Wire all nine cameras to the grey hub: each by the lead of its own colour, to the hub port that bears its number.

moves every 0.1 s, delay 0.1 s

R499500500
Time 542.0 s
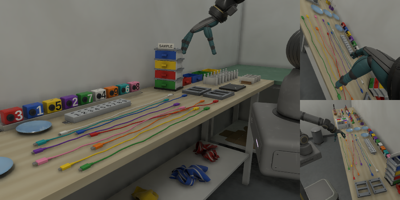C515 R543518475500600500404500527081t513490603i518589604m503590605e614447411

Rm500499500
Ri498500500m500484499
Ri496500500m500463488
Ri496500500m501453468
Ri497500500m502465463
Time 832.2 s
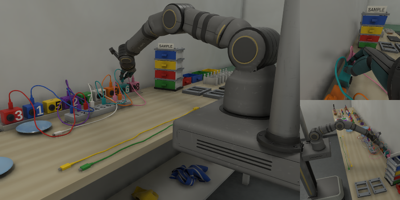C515 R470557559448573545567502574002t513529604i513551605m505537556e524492463

R501504500
R501504500
R500504500
R499504500
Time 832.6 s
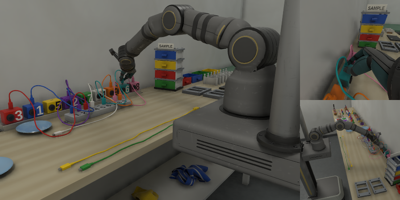C515 R470558559448573545568502574002t513529604i513551605m505537556e524493463

R498503499
Rt500507498i501493498m500500499
R499503499500499500500t500508498i501492498m500500498
R501503500t500509497i502490497
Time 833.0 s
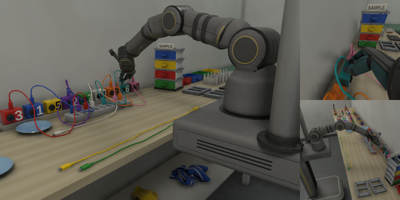C515 R469558559448573545568502574002t513529604i513550605m505537555e524493463

R503503501501499499500t500510496i502489496m500500498
R503503502t500512496i502488496
hold
R499502501
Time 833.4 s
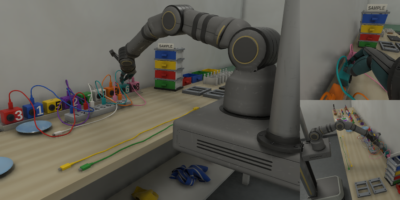C515 R470559559448573545567501574002t513529604i514550605m505537553e524493463

R497503500
hold
hold
R500503501
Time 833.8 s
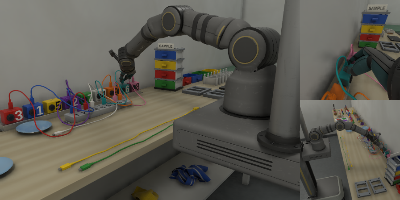C515 R469559559448573546567501574001t513530604i514550605m505537553e524494463

hold
R501503501
hold
hold
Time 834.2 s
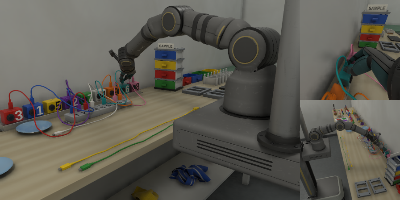C515 R469559559448573546567501574001t513530604i514550605m505537553e524494463

R501504499t500514495i502485494
R502504499500500499500t501516494i503483493
R502504498
R501504500500501499500
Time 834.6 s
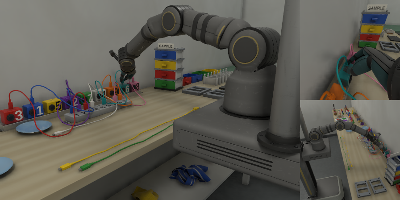C515 R470559559449573546567500574001t513530604i516550605m505537553e524493463

R499504502
R498504504500502500500
R497504504
R499504503
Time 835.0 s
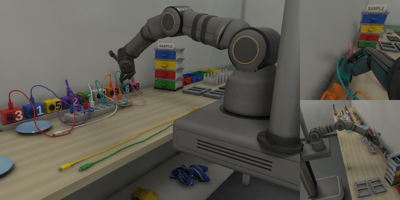C515 R469559559449573546568500574001t513530604i518549605m505537553e523494462

R502504501500500499500
R504504499
R504505499t502516494
hold
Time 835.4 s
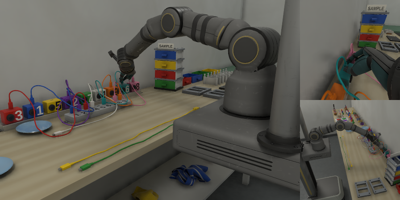C515 R469559559450573547568500574001t513530604i518549605m505537553e523495463

R500505502
R498505503
R498506503500500499500
Rt503516494
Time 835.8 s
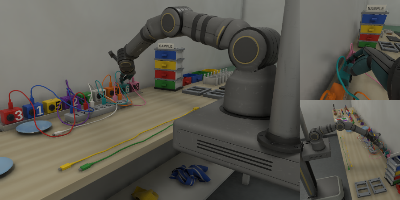C515 R469559559450573547568499574001t514530604i518549605m505537553e523494462

R501506501
hold
hold
R501505500
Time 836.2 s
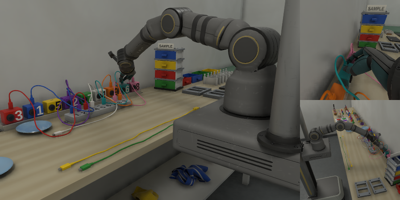C515 R469560559450573547568499574001t516530604i518550605m505537553e523495463

hold
hold
hold
R500505501499499501500t501517494i499482492
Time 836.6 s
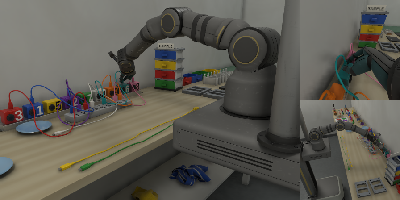C515 R470560559450573547568499574001t516530604i518550605m505537553e523495462

R500504502498499502500t501518493i499481491
R502505501498499501500i497481491
R504505500499499500500t503519493i496481491
R501506500t503518493i502483493
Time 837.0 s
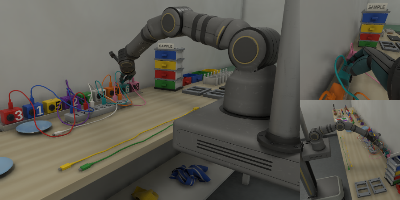C515 R470560559449572546567501574001t517530604i513549605m505537553e523494463

R498507501500499499500t500518493
R498507500501499499500
R501507499t497518493i498481491
R501507500501499499500
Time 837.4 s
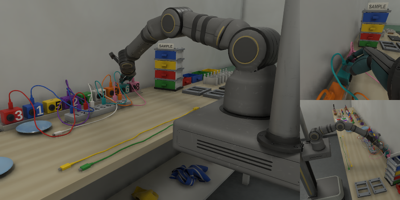C515 R470561559448572546566500575001t518530604i520549606m505537553e523495463

R500507501500499499500
Rt498518492i502482492
R499504501500499499500
hold
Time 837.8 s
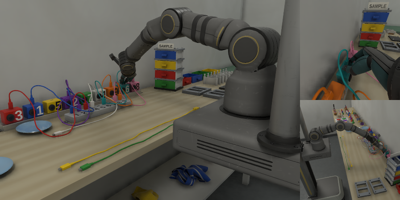C515 R470562559449572546566499575000t518530604i513549605m505537553e523495462

hold
hold
R500502500
R500499501500500500500
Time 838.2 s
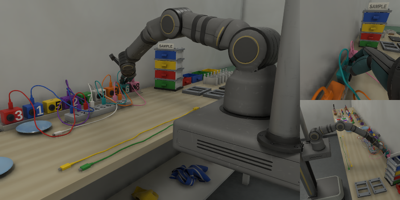C515 R470562559449573546565498576000t518531603i513550605m505537553e523495462

hold
R500499501
R499499501
R499499502
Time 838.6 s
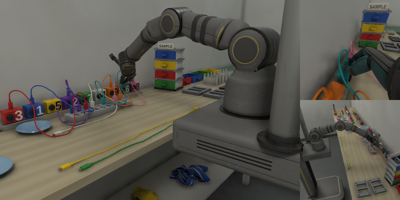C515 R470562559449573546565498576000t517531604i513550605m505537553e523495462

R498499502t498515495i503484494
R498500502t497509498i502490497
Rt497508498i501492497m500501500
Rt498509497i501490497
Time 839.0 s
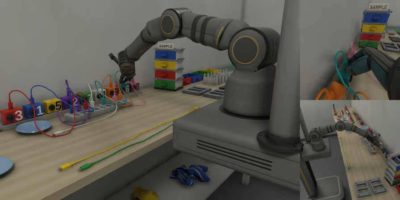C515 R469561559449572546565498576002t515530604i514550605m505537553e523495463

Rt499512496i502488496
R500501501t499514495i502487495
Rt499515494i502485494
Rt500517493i503483493
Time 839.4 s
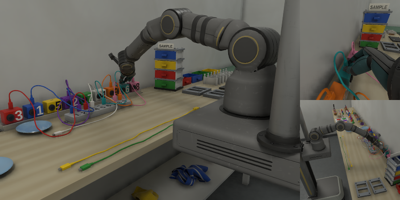C515 R469561560449572546565498576002t515530604i513550605m505538553e523496463

Rt501519492i504481492
hold
R501502500
R501504499
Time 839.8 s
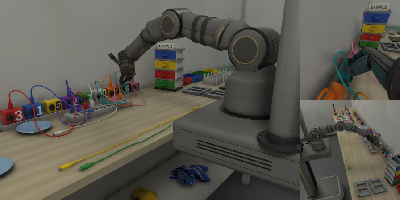C515 R469561560449572546565498576001t515530604i513550605m505538553e523496463

R501505499
R501506499
R500507500
R500508500
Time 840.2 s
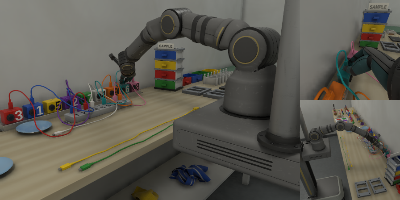C515 R469562559449572546565498576001t516530604i513550605m505538553e523496463

hold
hold
hold
R500503500t497515494i503484493m500499501
R500500501500500500500t496506498i501493497m500499504
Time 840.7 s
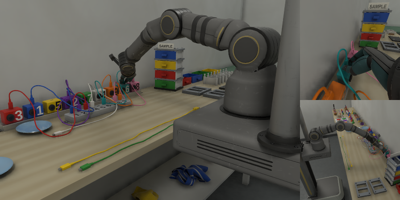C515 R470562559449572547565498576001t518531604i513550605m505538553e523496463

R500499501t495494500i499504500m500499507
R500498501t495491501i499507501m500499507
R502494500498499499500t496491501i500508501m500500505
R504489499497499498500t498493500m500500503
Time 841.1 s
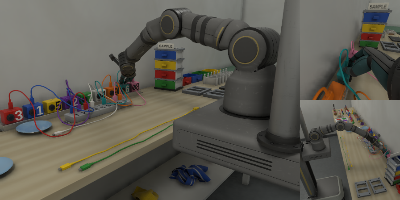C515 R470562559449572547565498576006t514526604i513553605m505536559e523495462

R505486499495498497500i500502500
R506485499495498497500t500499500m500500501
Rt500501500
R503493499
